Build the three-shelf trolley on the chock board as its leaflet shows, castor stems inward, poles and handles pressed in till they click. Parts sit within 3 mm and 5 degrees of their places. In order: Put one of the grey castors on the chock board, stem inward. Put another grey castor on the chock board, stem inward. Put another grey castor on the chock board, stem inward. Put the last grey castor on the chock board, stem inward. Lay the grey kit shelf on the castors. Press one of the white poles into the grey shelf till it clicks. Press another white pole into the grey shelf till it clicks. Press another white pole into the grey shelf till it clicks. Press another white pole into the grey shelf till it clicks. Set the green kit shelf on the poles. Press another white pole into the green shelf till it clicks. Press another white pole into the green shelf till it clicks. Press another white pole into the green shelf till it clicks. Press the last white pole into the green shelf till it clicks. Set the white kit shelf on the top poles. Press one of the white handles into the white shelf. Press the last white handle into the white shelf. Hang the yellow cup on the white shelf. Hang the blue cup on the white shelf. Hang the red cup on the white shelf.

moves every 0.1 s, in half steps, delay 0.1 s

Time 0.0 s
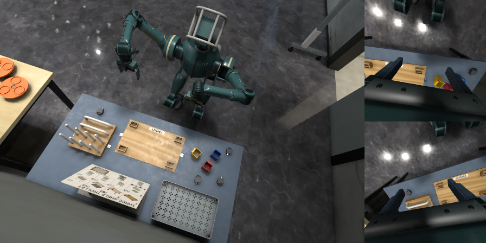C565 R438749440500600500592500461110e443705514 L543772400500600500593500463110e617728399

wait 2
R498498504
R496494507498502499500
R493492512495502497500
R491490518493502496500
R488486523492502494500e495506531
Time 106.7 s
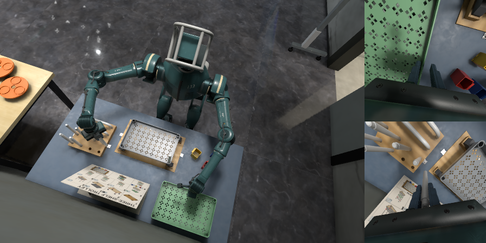C565 R410770340500600498577501563016e398730414 L545804272500600500529500596026e582731334

R623480516501482498500
R622482517501482498500
R623484520501480498500
R622486522500480500500
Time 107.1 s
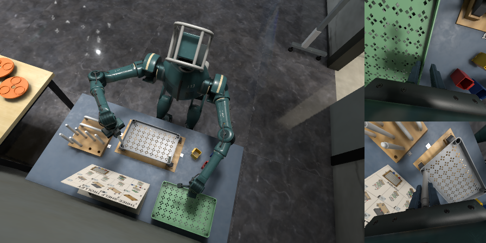C565 R437766344501600498568501573016e401728410 L545804272500600500529500596026e581731334

R621488524500482500500
R621490524501482498500e532482453
R620492525501482498500
R620494525501482498500
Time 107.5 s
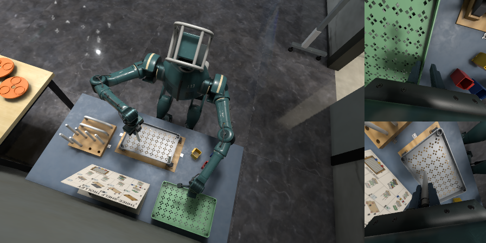C565 R463763349501600498557501582016e407725400 L545804272500600500529500596026e581730334

R620494525501480498500
R622494526501480498500
R619498527500482500500
R619500527500482500500
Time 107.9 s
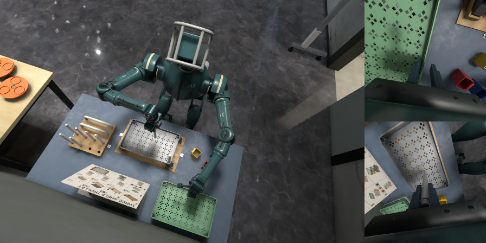C565 R489762355501600498545501589016e421722386 L545804272500600500529500596026e581730334

R620502525503482499500e585480446
R614506524503484499500e589484452
R606510522502484501500
R582514516501488498500
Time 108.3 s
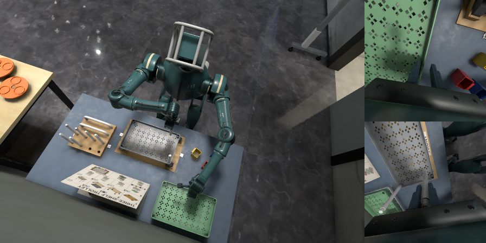C565 R513764360500600500533500594016e440719375 L545804272500600500529500596026e581731334

R553520510501492498500
R525526504
R508528502
R502518501
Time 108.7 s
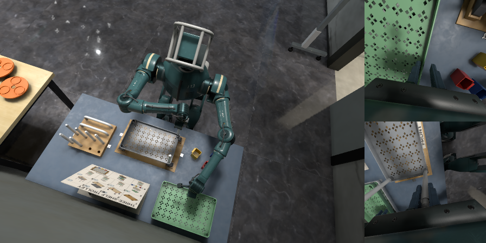C565 R521769362501600500530499595016e446722372 L545804272500600500529500596026e581731334

hold
hold
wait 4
R500502500
R501506498
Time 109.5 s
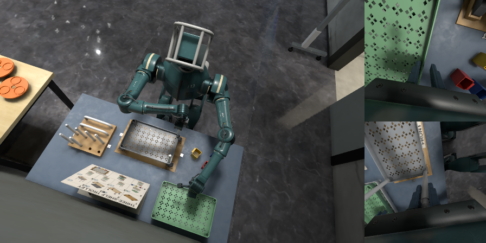C565 R521770362501600500530500595016e446722372 L545804272500600500529500596026e581731334

R504510497
R504512497499500502500
R503512499
R501510498
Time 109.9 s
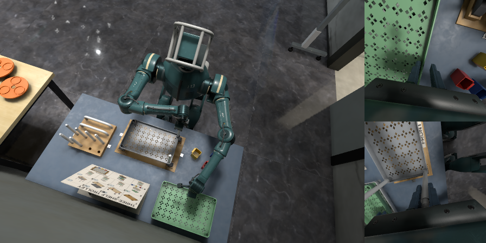C565 R521772361500600500530500595016e447723372 L545804272500600500529500596026e581731334

R500510500
R500512500
R500512500
R500512500
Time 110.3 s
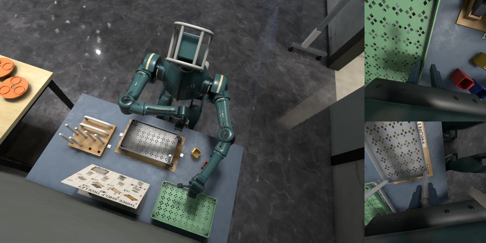C565 R522774361500600500530500595016e447725372 L545804272500600500529500596026e581731334

R500512500
R500510500
R500510500
R500512500
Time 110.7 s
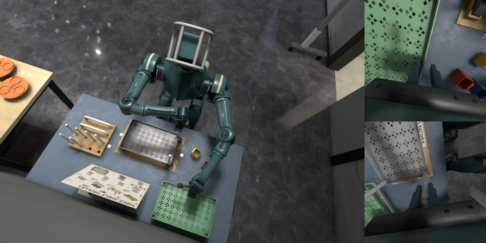C565 R522777361500600500530500595016e447726372 L545804272500600500529500596026e581731334

R500512500
R500512500
R500510500
R500510500
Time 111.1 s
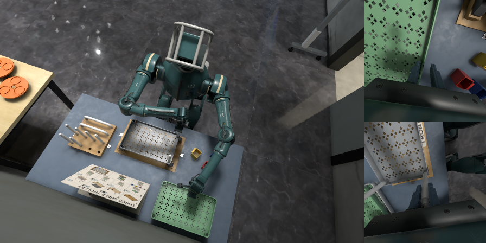C565 R522779361500600500530500595016e447727371 L545804272500600500529500596026e581731334

R500512500
R500512500
R500516500
R500520500
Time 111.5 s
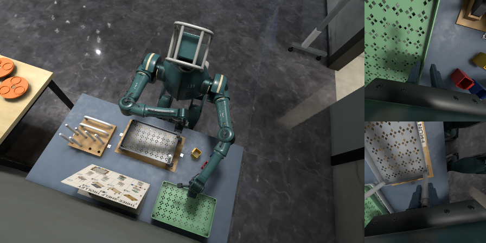C565 R522780361500600500530500595016e447728371 L545803272500600500529500596026e581730334

R498524499
R501500498
R498500499
hold
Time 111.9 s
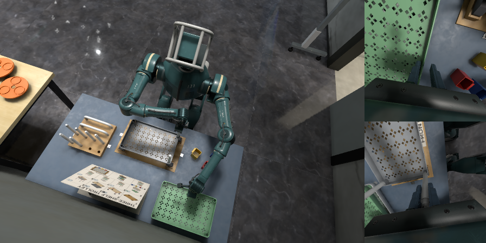C565 R522780361500600500530500595016e447728371 L545804272500600500529500596026e581731334

hold
hold
hold
R500502500500500500526
R498502499
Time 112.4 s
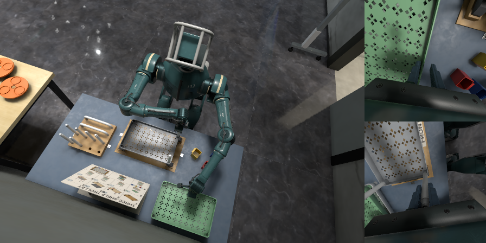C565 R522780361500600500530500595017e447728371 L545804272500600500529500596026e581731334

hold
hold
hold
hold
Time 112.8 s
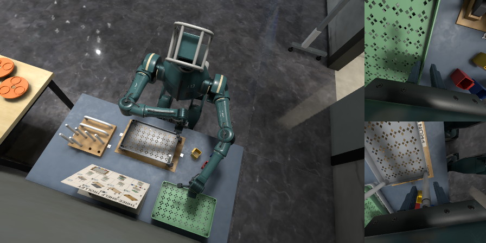C565 R521781361500600500530500595042e447728371 L545804272500600500529500596026e581731334

R500498500
R500486500
R500470500
R502448501
R500432500
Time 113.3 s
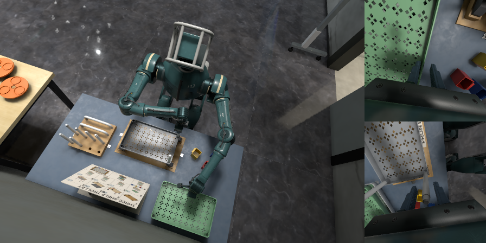C565 R521774361500600500530500595042e447725372 L545804272500600500529500596026e581731334

R494436499
R485454499500504500500
R460472499500510500500
R429482496497518501500
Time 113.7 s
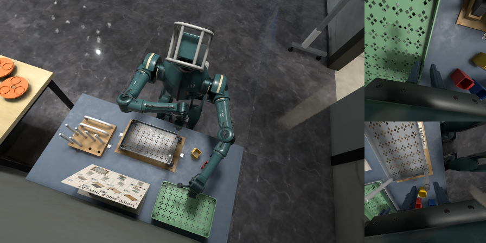C565 R517764361500600499533501594042e444720374 L545804272500600500529500596026e581731334

R402490493496526500500e413494540
R385494491495530502500
R377498489496532503500
R375502488496534503500
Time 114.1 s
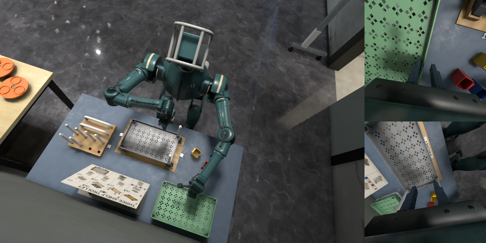C565 R494762359499600496552504585042e424720384 L545804272500600500529500596026e581730334

R375506488496534500500
R373506487494534499500
R374508485495534502500e432512581
R377508484495534502500e444508579
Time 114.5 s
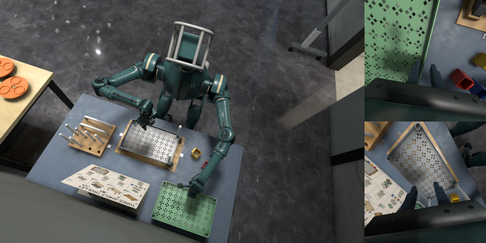C565 R466763356498600492572507569042e406724401 L545804272500600500529500596026e581731334

R378508483494534499500
R375510483494534499500
R375512483494534499500
R376512482494534499500
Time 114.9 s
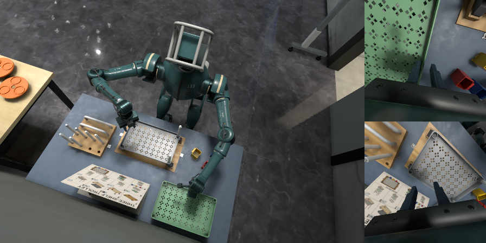C565 R439765353497599488588508548042e397728418 L545804272500600500529500596026e581730334

R376512482494534499500
R377512480492534498500
R377514480492534498500e490506536
R376516482492534498500e493502530
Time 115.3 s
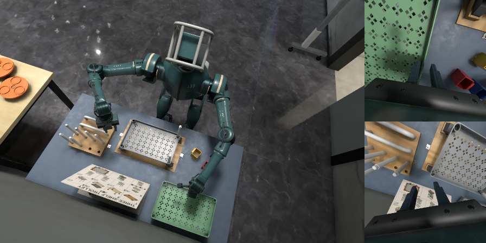C565 R413768349496599484597508523042e394731428 L545804272500600500529500596026e581730334

R376516482492534498500
R377516480491534495500
R378516478491534495500
R377520480491534495500
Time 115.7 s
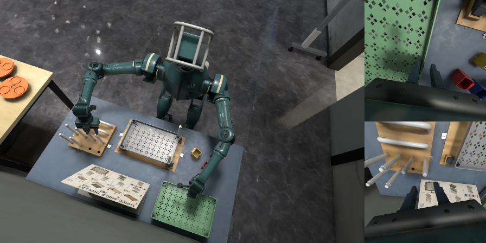C565 R385772345494598480600505497042e393732430 L545804272500600500529500596026e581730334

R382522480491532495500
R386524480491530495500
R405526483492526498500
R430530487494520499500
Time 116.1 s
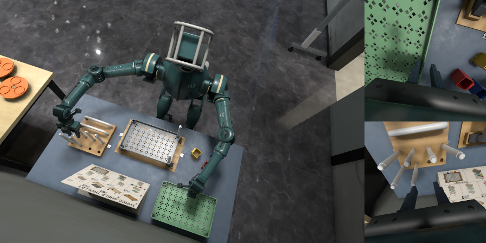C565 R361777342493597476597501475042e395734424 L545804272500600500529500596026e581730334

R460538490e505506478
R486550492500504500500e504508488
R498560495500502500500
R502566496
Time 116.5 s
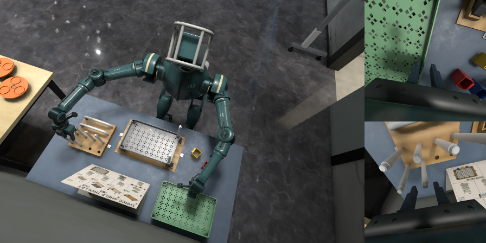C565 R356787341493597476595500470042e396737420 L545804272500600500529500596026e581731334

R501558498
R501546498
R501526498
R503510499
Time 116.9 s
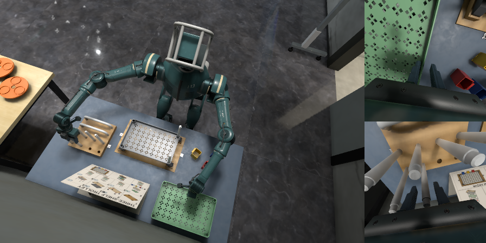C565 R356798341493597475595500470042e396741420 L545804272500600500529500596026e581731334

hold
hold
hold
R500500500500500500460
R500500500500500500460
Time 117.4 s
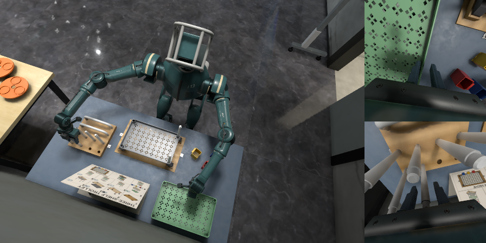C565 R356798341493597475595500470038e396741420 L545804272500600500529500596026e581731334

R500500500500500500462
hold
hold
hold
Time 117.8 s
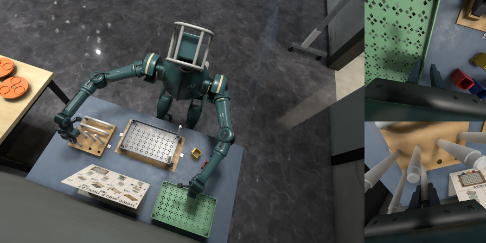C565 R356798341492597475595500470016e396741420 L545804272500600500529500596026e581731334

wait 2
R500484500
R500466500
R500450500
R503444499
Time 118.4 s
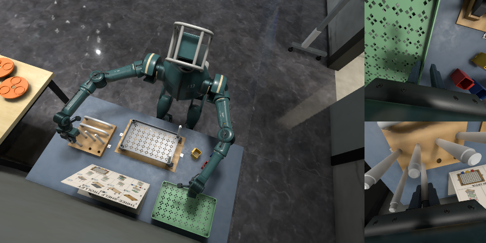C565 R356793341492597475595500470016e396739421 L545804272500600500529500596026e581731334

R517446498
R536452496
R565454494497500501500
R592454490e491486529
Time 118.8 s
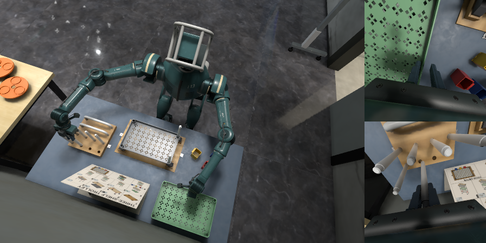C565 R361782340492596475595500470016e395735424 L545804272500600500529500596026e581731334

R609456490e496484520
R617460492498500499500e497486510
R618466495e500486504
R619468498
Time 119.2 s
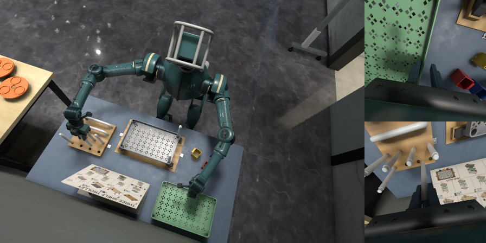C565 R385772338491596473595500470016e394732427 L545804272500600500529500596026e581731334

R623468500
R622470501
R615478505502500496500
R608486505504498497500
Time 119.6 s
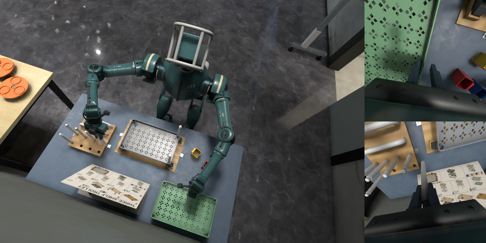C565 R411766338491596473595500470016e395730423 L545804272500600500529500596026e582731334

R581498505
R553510503501500498500
R527524501
R509528500501500498500
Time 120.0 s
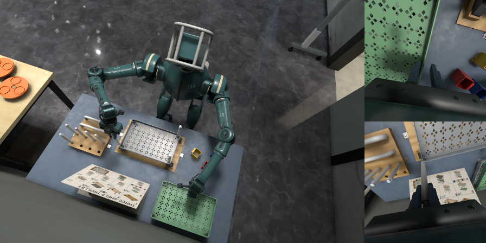C565 R426766339492596474595500470016e396730419 L545804272500600500529500596026e581731334

R502518501
R500506500
hold
hold
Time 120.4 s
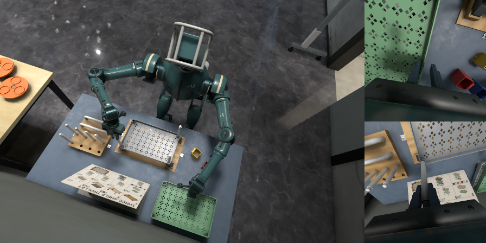C565 R427770339493596474595499470016e396731419 L545804272500600500529500596026e582731334

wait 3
R500502500
R502506496
R503510495501500503500
R502510496
R501510498
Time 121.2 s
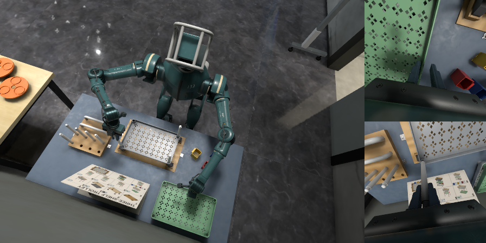C565 R427771338492596475595500470016e397732418 L545804272500600500529500596026e582731334

R501512498
R500512500
R500510500e499498502
R500510500e499498502
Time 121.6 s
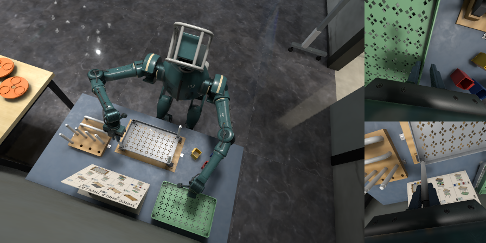C565 R427773338492596475595500470016e397732418 L545804272500600500529500596026e581730334

R500514500e499502502
R500514500e501506498
R500510500e501504498
R498510499e500502500
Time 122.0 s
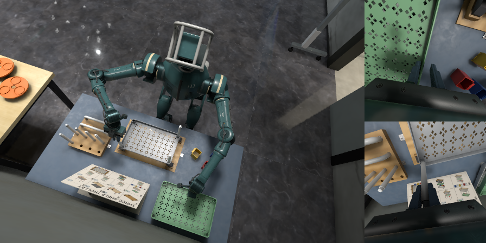C565 R427776338492596475595500470016e397733418 L545804272500600500529500596026e581731334

R498510499
R500512500
R500512500
R500512500
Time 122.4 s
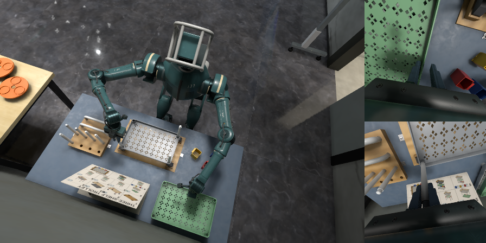C565 R427778338492596475595500470016e396734418 L545804272500600500529500596026e581730334

R498512499
R498512499
R498514499
R498520499
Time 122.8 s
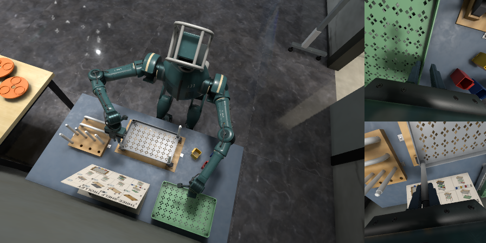C565 R427780338492596475595500470016e396734418 L545803272500600500529500596026e581730334

R498524499
R498528499
R498532499
R498502499
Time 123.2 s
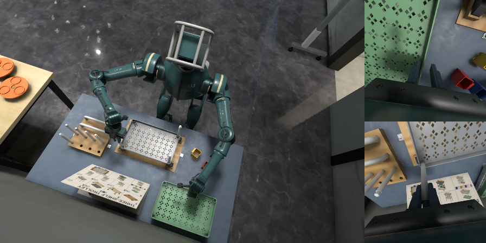C565 R427780338491596474595500470016e396734418 L545803272499600500529500596026e581730334

hold
hold
hold
hold
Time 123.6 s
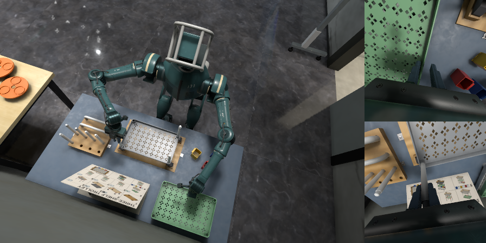C565 R427780338491596474595500470016e396735418 L545804272500600500529500596026e581730334

hold
R499502502503500499526
hold
hold
R502500501500500500500
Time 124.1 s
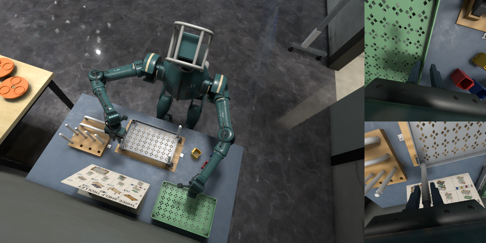C565 R427780338492597475595500470034e396734418 L545804272500600500529500596026e581730334

hold
R500500500
R500494500
R500478500
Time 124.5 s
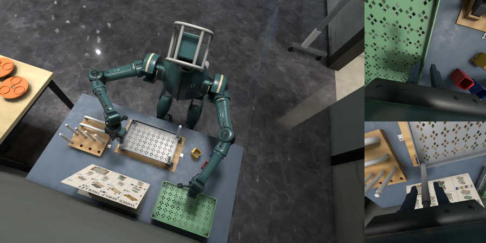C565 R427780338492597475595500470042e396734418 L545804272500600500529500596026e581730334

R501456498
R501434498
R497426501500498500500
R488434501501492503500
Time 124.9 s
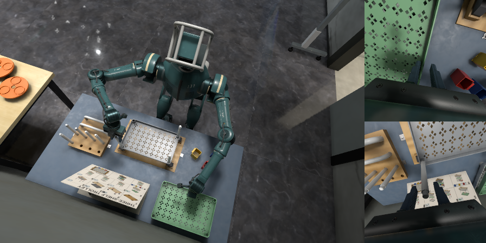C565 R427769338492596475596500470042e397730417 L545804272500600500529500596026e581730334

R473448499503480506500
R451462499507462513500
R430474499507446517500e495484518
R418486501508436520500
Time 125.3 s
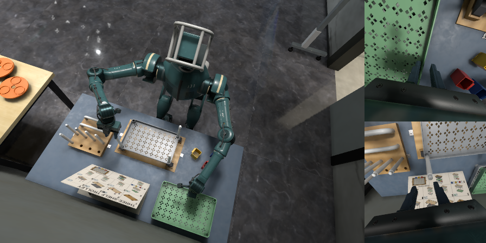C565 R419759338491597476599507491042e397727419 L545804272500600500529500596026e581730334

R410496504511432522500
R407506505513430523500
R406514507513428523500
R404518510514428521500
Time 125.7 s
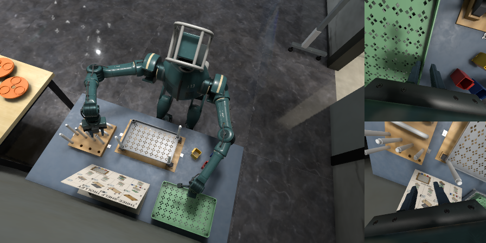C565 R400758339488597479589520542042e396727422 L545804272500600500529500596026e581730334

R404522510514430521500
R404526510514428521500
R403528512515428519500e498500508
R403530512515430519500
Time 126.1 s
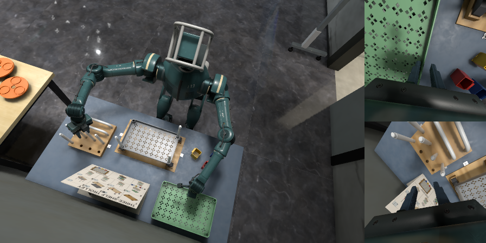C565 R379764341484597482551523583042e395728424 L545804272500600500529500596026e581730334

R403530512515428519500
R405534513517428518500
R406534511517430518500
R407536509517430518500
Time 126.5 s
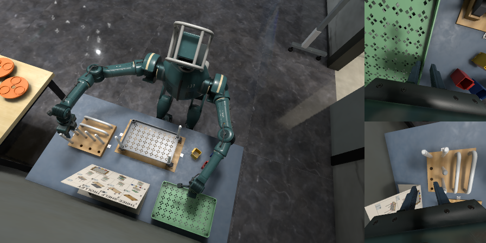C565 R358770344481597485500515599042e396730421 L545804272500600500529500596026e581730334

R414538509518436517500
R433540507513448514500
R455544503509464509500
R477552501
